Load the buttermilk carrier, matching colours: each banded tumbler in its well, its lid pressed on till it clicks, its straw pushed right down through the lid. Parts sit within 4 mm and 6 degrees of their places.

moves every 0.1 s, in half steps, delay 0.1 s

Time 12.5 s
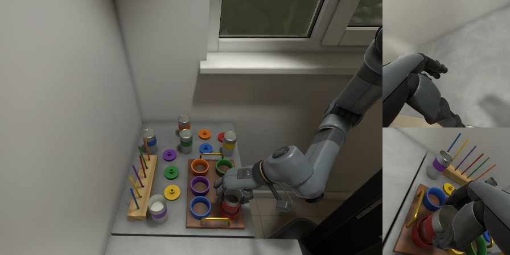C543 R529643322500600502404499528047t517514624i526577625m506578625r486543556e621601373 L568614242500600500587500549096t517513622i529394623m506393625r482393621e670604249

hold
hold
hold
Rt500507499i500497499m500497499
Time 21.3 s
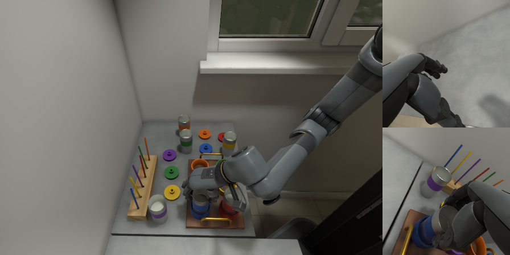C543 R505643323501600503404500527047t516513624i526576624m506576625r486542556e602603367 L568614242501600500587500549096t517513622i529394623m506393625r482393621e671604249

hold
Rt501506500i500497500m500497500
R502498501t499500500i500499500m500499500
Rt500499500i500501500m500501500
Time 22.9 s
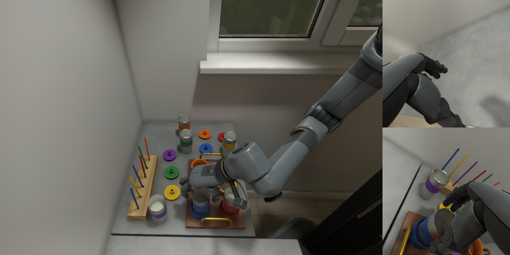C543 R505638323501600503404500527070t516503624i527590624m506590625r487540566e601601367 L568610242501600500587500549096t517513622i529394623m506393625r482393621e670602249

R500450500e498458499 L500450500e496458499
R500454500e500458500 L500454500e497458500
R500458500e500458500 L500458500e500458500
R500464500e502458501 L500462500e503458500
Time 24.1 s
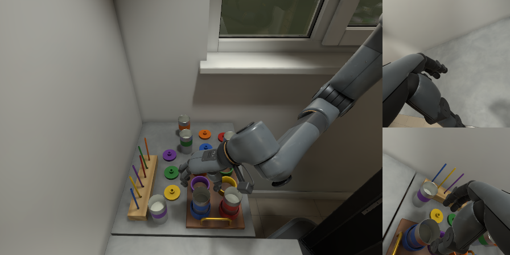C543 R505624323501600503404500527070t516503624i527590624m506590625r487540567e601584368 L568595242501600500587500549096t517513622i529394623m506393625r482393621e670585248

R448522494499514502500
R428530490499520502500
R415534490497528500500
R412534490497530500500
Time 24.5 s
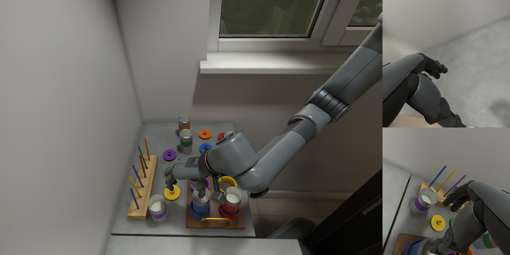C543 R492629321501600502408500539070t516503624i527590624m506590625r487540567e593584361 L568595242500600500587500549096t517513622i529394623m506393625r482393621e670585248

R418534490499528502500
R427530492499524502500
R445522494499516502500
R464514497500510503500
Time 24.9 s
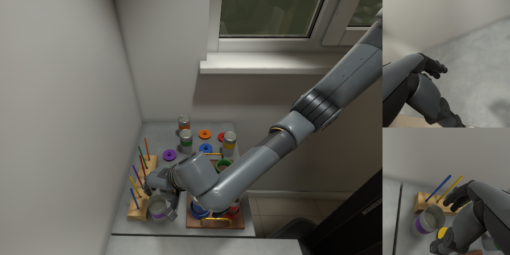C543 R475636319501600501417500556070t516504624i528590624m506590625r487540567e576578348 L568595242500600500587500549096t517513622i529394623m506393625r482393621e670585248

R483506499
R494500501
hold
hold
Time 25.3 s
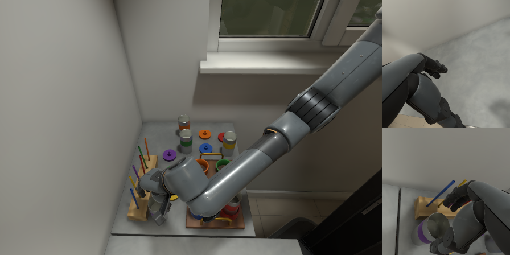C543 R471637319500600501419499559070t516504624i528590624m506590625r487540567e571576345 L568595242500600500587500549096t517513622i529394623m506393625r482393621e670585248

R500512500t500502500i500496500m500497500
R499526502t500508500i499491500m500492500
R497536500t500511500i499487500m500488500
R500538500t500511500i499487500m500488500
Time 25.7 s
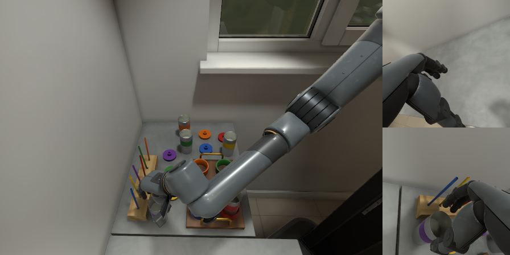C543 R471641319500600501419499559060t517508624i527584625m506585625r487540567e571575344 L568595242500600500587500549096t517513622i529394623m506393625r482393621e670585248

R503534500t500510500i500495500m500493500
R500526500t500497500i500501500m500498500
R502518501t500502500i500499500m500498499
R502508501t501507499i500495499m500496498r500500497
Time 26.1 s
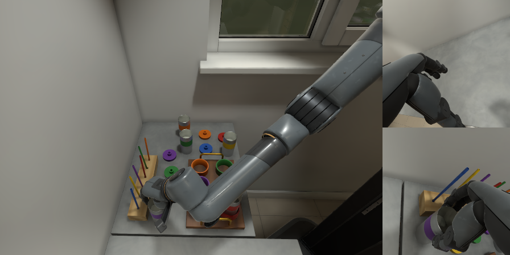C543 R471647319500600501419499559050t517512624i526578625m506578625r487540567e570574342 L568595242500600500587500549096t517513622i529394623m506393625r482393621e670585248

Rt501512498i499493499m500495498
R500500500t501511499r500500497
Rt501512499i499493500m500494500r500500497
Rr500500497
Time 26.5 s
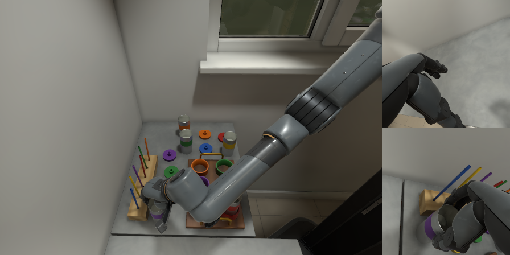C543 R471648319500600501419499559047t517513623i526577624m506577624r487540563e570574342 L568595242501600500587500549096t517513622i529394623m506393625r482393621e670585248

R500498500r500500497
R502490504498498499500t501513499m500494499r500500497
R506476508
R520458519500496500500r500501497
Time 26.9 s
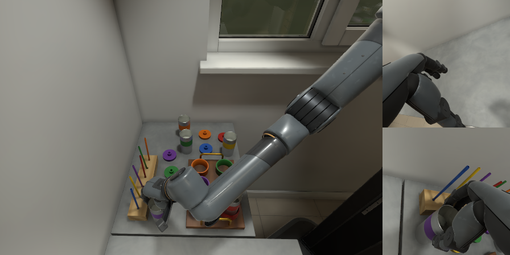C543 R472647320500600501418500558047t517513624i526576625m506577625r487540560e570575343 L568595242501600500587500549096t517513622i529394623m506393625r482393621e670585248

R536446532502494501500e547528554
R550440549502492501500e561530568
R564434557500488500500r500501499e573526572
R575450563500488500500
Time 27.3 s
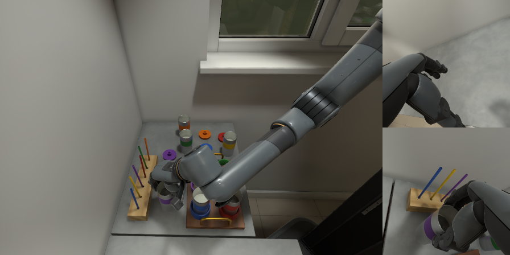C543 R480635328499600501416499554047t517513624i526577625m506577625r487541557e580580353 L568595242501600500587500549096t517513622i529394623m506393625r482393621e670586248

R583472563500488500500
R587494555501488498500
R581508540501490498500
R562514525500494500500
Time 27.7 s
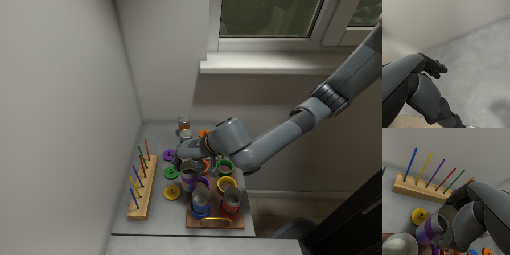C543 R498630340499600501411499546047t517513624i526576625m506577625r487542557e599584368 L568595242501600500587500549096t517513622i529394623m506393625r482393621e670585248

R541512513498496499500 L501500498
R519506505
hold
R500500500
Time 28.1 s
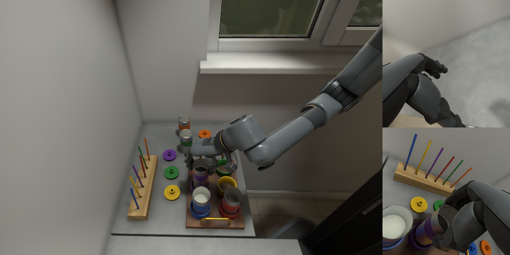C543 R506633343500600500410500543047t517513624i526576625m506577625r487542557e609583373 L568595242500600500587500549096t517513622i529394623m506393625r482393621e671585248

hold
R502500501
hold
hold
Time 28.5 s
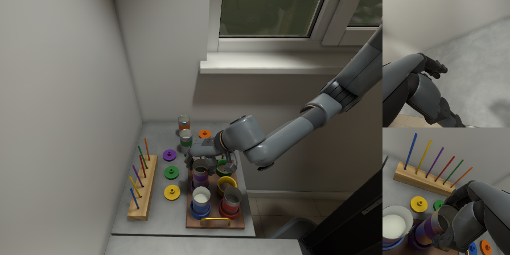C543 R506633343500600500410500543047t517513624i526576625m506577625r487542557e609583372 L568595242501600500587500549096t517513622i529394623m506393625r482393621e671585248

R502512501502500501500e499498507
R500526503503500503500
R500536503
R500538500
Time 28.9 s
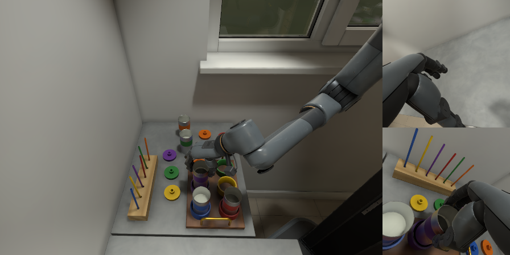C543 R506637343499600502410498543047t517513624i526576625m506577625r487542557e609583373 L568595242501600500587500549096t517513622i529394623m506393625r482393621e671585248

R501530498t500512499r500501500
R501518498
R500508500
R500502500
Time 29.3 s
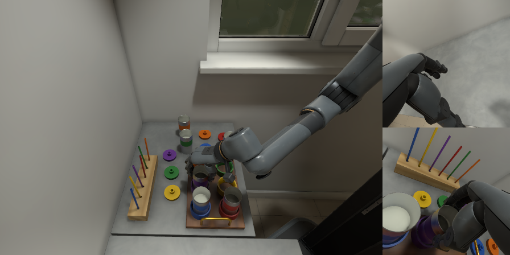C543 R506643343499600502410498543047t516513624i526576625m506577625r486543557e609583372 L568595242501600500587500549096t517513622i529394623m506393625r482393621e671585248

hold
hold
Rt501510499i500496499m500496499
R500500500t500503500i500499500m500499500
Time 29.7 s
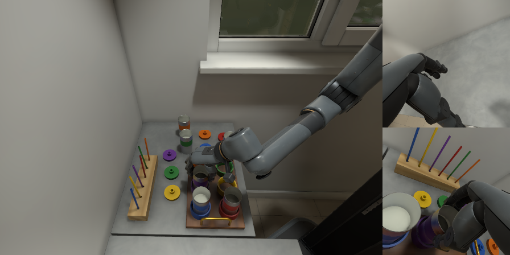C543 R506643343499600501410498543047t516513624i526576625m506577625r486543557e609583372 L568595242500600500587500549096t517513622i529394623m506393625r482393621e671585248

Rt500499500i500501500m500501500
R500498500t500499500i500501500m500501500
Rt500498500i500502500m500502500
R502494501t500498500i500503500m500503500
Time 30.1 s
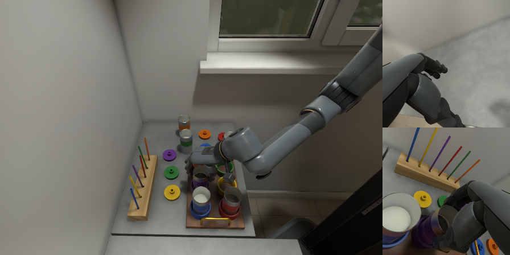C543 R506642343499600501410498543050t516511624i526578625m506578625r486543557e609583372 L568595242500600500587500549096t517513622i529394623m506393625r482393621e671585248

R502478501t500495500i501507500m500507500r500499501
R500460503t501490500i501512500m500511500r500499505
R498444512t501493500r500497507
R495438525500502500500t501497500i501506500r500498507
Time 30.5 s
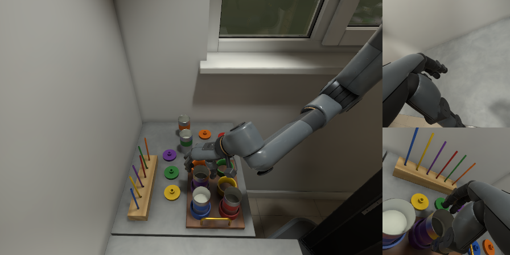C543 R506637344499600501410498543066t516504624i527587625m506587625r487542559e609583373 L568595242500600500587500549096t517513622i529394623m506393625r482393621e671585248

R491450555500504500500r500499505e500490528
R489468584500506500500r500500503e501486540
R485488601500508500500
R482500607500508500500i500499500r500500501
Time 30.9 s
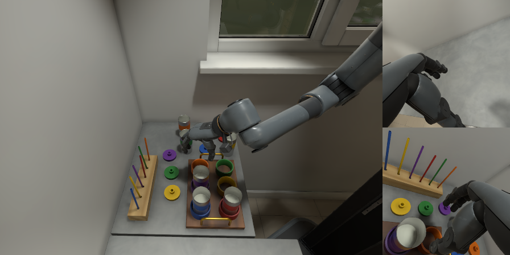C543 R504627357499600501411498546071t517503624i528590625m506590625r487540566e610581379 L568595242500600500587500549096t517513622i529394623m506393625r482393621e671585248

R484508608500508500500
R484512608500508500500
R481514606500508500500e489484532
R475516606500508500500e481482533
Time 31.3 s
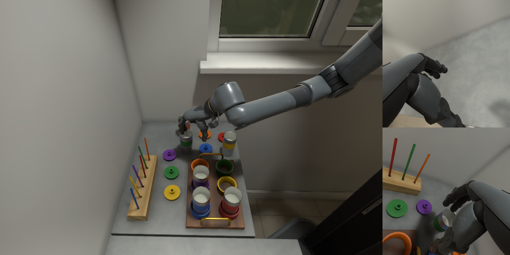C543 R500629381499600501414499552070t517503624i527590625m506590625r487540566e610578385 L568595242500600500587500549096t517513622i529394623m506393625r482393621e671585248

R474520605500508500500
R472522604500508500500
R474524598500506500500
R474520589500504500500
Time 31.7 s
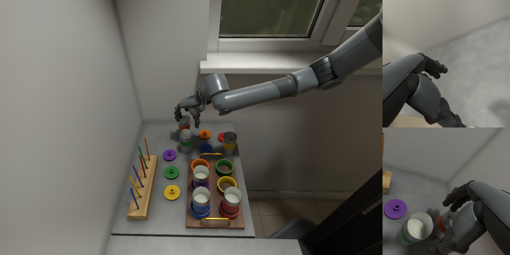C543 R494634404500600500418500557070t517503624i527590625m506590625r487540566e605575391 L568595242500600500587500549096t517513622i529394623m506393625r482393621e671585248

R480516569502504501500
R487510544
R495506522
hold
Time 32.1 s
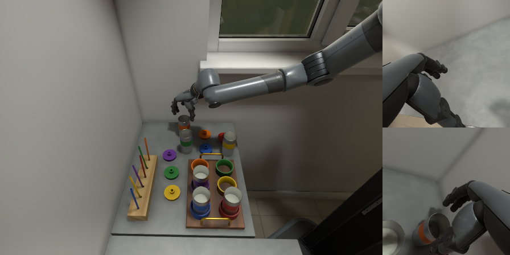C543 R490637417500600500419500558070t517503624i527590625m506590625r487540566e599572394 L568595242500600500587500549096t517513622i529394623m506393625r482393621e671585248

hold
hold
R501512498t500502500i500499500m500497500
R501526498500502497500t500508500i499494500m500492500
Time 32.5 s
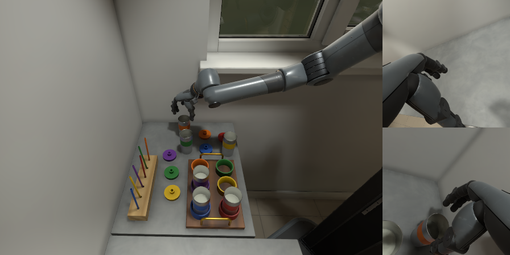C543 R490637417499600501419499558070t517503624i527590625m506590625r487540566e598572394 L568595242500600500587500549096t517513622i529394623m506393625r482393621e671585248

R501536498t500511500i499490500m500488500
R500540497500500500500t500511500i499490500m500488500
R501538498t500510500i499490500m500494500 L500500500
R501528498t500508500i500495500m500500499
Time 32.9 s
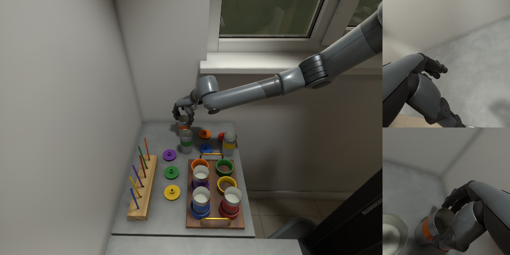C543 R490645417501600501419500559049t517513624i527580625m506579625r487540566e596574391 L568595242500600500587500549096t517513622i529394623m506393625r482393621e671585248

R501516498t501500500i500499500m500497499
Rt501504499i500498499m500494498r500500499
Rt501508499i500495499m500491499r500500497
Rt501511499
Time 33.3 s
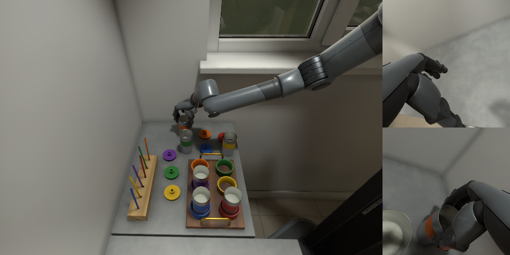C543 R490648417500600501419500559048t517513624i526578625m506578624r487540566e595574390 L568595242500600500587500549096t517513622i529394623m506393625r482393621e671585248

Rt500512499i500494500m500492499r500500497
Rr500500497
Rr500500497
Ri500496499r500500497
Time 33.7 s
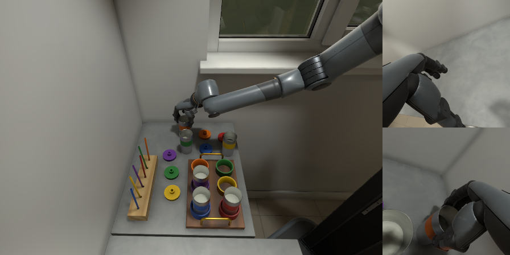C543 R490648416500600501419500559047t517513624i526576625m506577625r487540562e595574390 L568595242500600500587500549096t517513622i529394623m506393625r482393621e671585248

R499500502
R497492500r500501497
R491480495
R477466484500498500500
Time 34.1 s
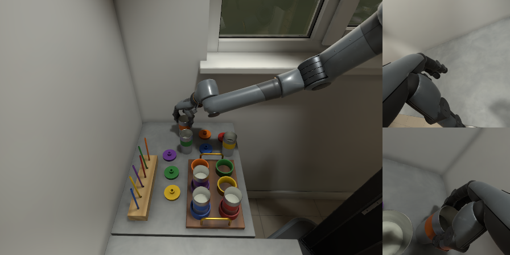C543 R490647416500600501419500559047t517513624i526577625m506577625r487541559e595574390 L568595242501600500587500549096t517513622i529394623m506393625r482393621e671585248

R463454472r500501499e478490505
R452444458500496500500
R445436445500494500500
R445436435500494500500r500501499
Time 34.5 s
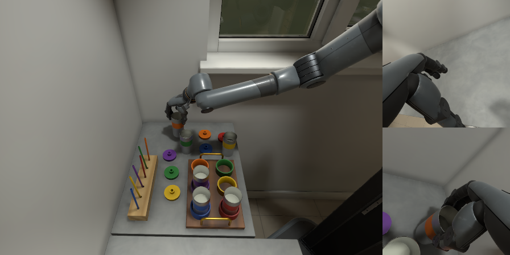C543 R481637410500600501418500557047t516513624i526577625m506577625r487542557e591573390 L568595242500600500587500549096t517513622i529394623m506393625r482393621e670585248

R453438428500494500500
R470444419500494500500
R491454410500492500500
R517470406500492500500
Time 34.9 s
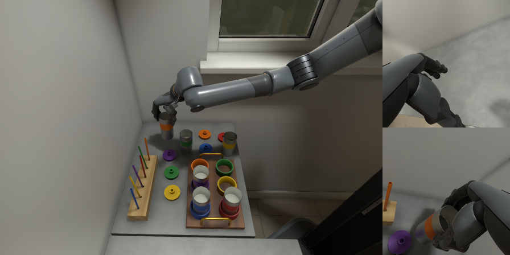C543 R473625393500600501415500553047t516514624i526577625m506577625r486543556e584572387 L568595242501600500587500549096t517513622i529394623m506393625r482393621e671585248

R537482407500492500500
R558496416500494500500e546520494
R571506426500494500500e558518498
R582518443498494499500e570516500
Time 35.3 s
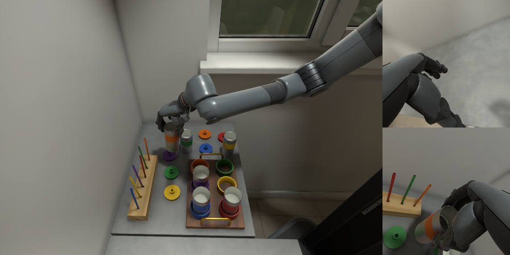C543 R482622374500600501412499548047t516514624i526577625m506577625r486543556e590576384 L568595242501600500587500549096t517513622i529394623m506393625r482393621e670585248

R588526456498494499500e577512501
R585536466500494500500e576508502
R573538474500496500500
R551532485
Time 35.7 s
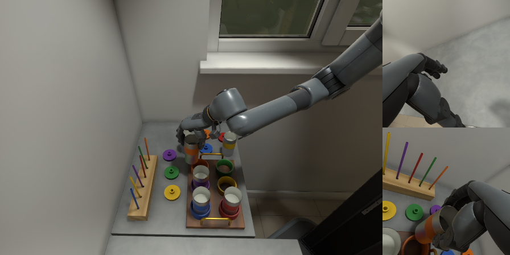C543 R500628365500600501410499544047t516514624i526577625m506577625r486543556e606579384 L568595242501600500587500549096t517513622i529394623m506393625r482393621e670585248

R532524490498498499500
R514512496
R504504498
hold
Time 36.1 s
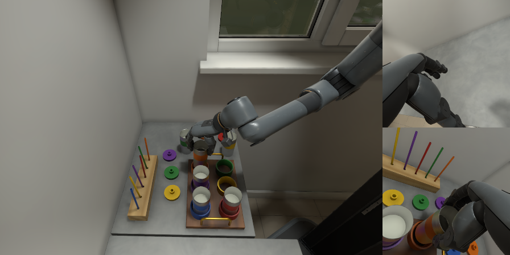C543 R506633363500600501410500544047t516514624i526577625m506577625r486543556e613579384 L568595242501600500587500549096t517513622i529394623m506393625r482393621e670585248

hold
hold
hold
hold
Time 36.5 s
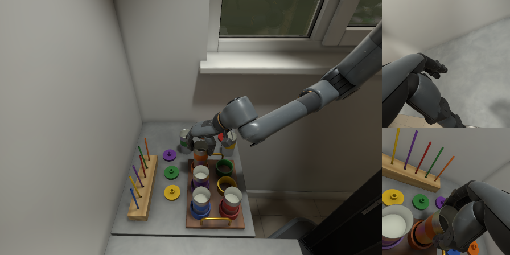C543 R506633363500600500410500544047t516514624i526577625m506577625r486543556e613579384 L568595242500600500587500549096t517513622i529394623m506393625r482393621e670585248

hold
R498508499503500500500
R498518499506500499500
R498532499504500498500
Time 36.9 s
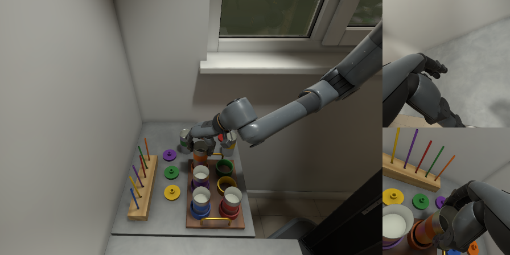C543 R506634363501600502410500543047t516514624i526577625m506577625r486543556e613579383 L568595242500600500587500549096t517513622i529394623m506393625r482393621e670585248

R498542499
R500538500
R502524501
hold
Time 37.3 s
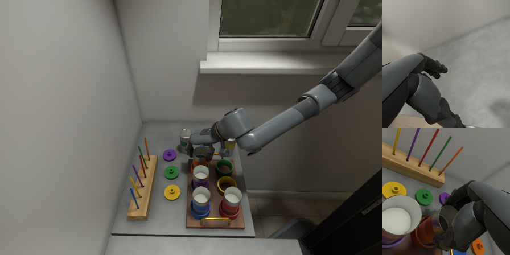C543 R506642363501600503410500543047t516514624i526577625m506577625r486543556e612580381 L568595242501600500587500549096t517513622i529394623m506393625r482393621e671585248

R501502498
hold
hold
R502502501t501510499i500497500m500494499
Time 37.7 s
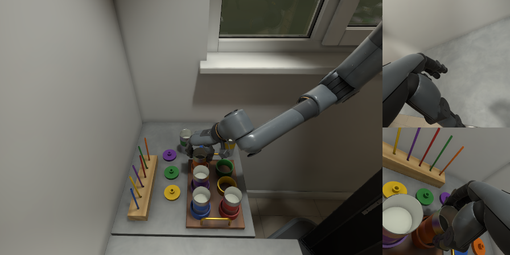C543 R506643363501600503410499543047t516514624i526577625m506577625r486543556e611580381 L568595242500600500587500549096t517513622i529394623m506393625r482393621e671585248

Rt500503500i500499500m500498500
R502500501t500499500i500501500m500501500
R500498500i500501500m500501500
R500498500t500498500i500502500m500502500
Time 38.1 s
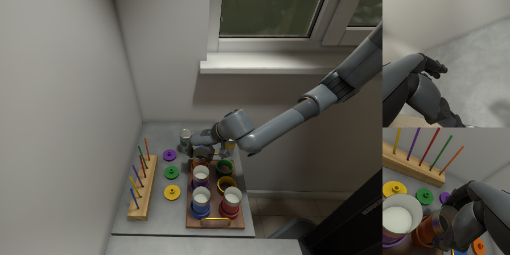C543 R506643363501600503410500543049t517512624i526578625m506578625r486543556e612580381 L568595242500600500587500549096t517513622i529394623m506393625r482393621e671585248

R500494500t500498500i500502500m500502500
R500480500t500494500i501506500m500507500r500499502
R499464502t500491500i501511500m500511500r500499505
R498448506t500493500r500497506e499492517
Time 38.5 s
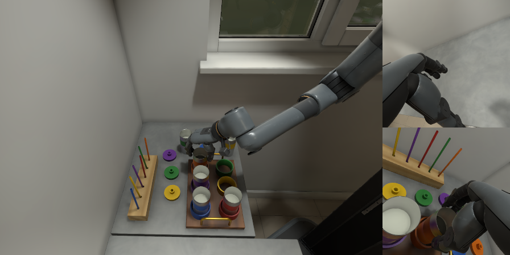C543 R506640363501600503410500544057t516509624i527582625m506583625r487542557e612580381 L568595242501600500587500549096t517513622i529394623m506393625r482393621e670585248

R495440516r500498506
R487456538r500499505
R479480558499500502500r500500504
R471502577
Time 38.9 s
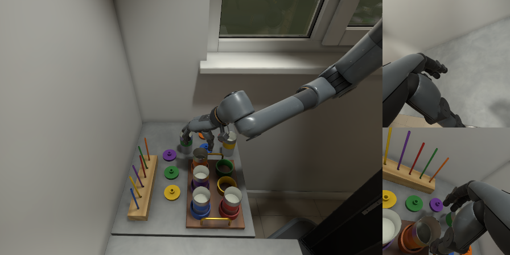C543 R504630368501600503410500544071t516503624i527590625m506590625r487540565e611578385 L568595242500600500587500549096t517513622i529394623m506393625r482393621e670585248

R466518589497500500500
R463526586
R464530576499500502500
R472526557e476490514
